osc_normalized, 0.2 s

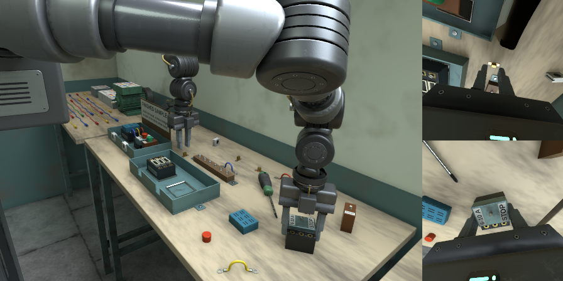R 555 -370 852, 0 0 -100, 72 -69 0, 60. L 503 182 869, 0 0 -100, 97 23 0, 24. Camera 125 -730 1272, 44 82 -36, 88 -47 2

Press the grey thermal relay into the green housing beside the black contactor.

[0.000, 0.000, 0.000, 0.000, 0.000, 0.000, 0.10, 0.000, 0.003, -0.004, 0.000, 0.000, 0.000, 0.56]
